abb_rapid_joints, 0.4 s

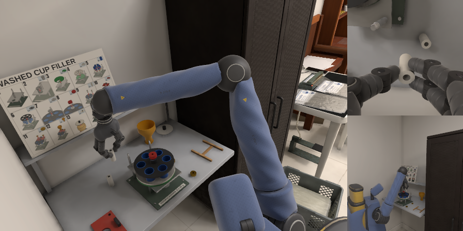R joints 154 5 -120 92 -62 51 78, 694 110 178, 19 3 -98, -14 99 0, 11, tips 0 -18 176, 15 13 178, -15 16 178. Torso joints 227. Base. Camera -143 290 838, 71 -45 -54, -58 -81 -10
MoveAbsJ [153.6,5.4,-120.4,92.0,-62.0,51.2,77.8], vmax, fine, tool0;
g_MoveTo 10.7;
Set_thumb [0.0,-18.3,176.1];
Set_index [15.2,13.3,177.9];
Set_middle [-15.2,16.4,178.1];
Set_torso [227.1];
Set_base [0.0,0.0,0.0];

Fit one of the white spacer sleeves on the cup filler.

MoveAbsJ [157.6,10.5,-118.8,93.5,-66.6,56.2,59.9], vmax, fine, tool0;
g_MoveTo 0.0;
Set_thumb [0.0,-7.4,172.1];
Set_index [15.2,5.6,174.8];
Set_middle [-15.2,6.7,174.2];
Set_torso [228.0];
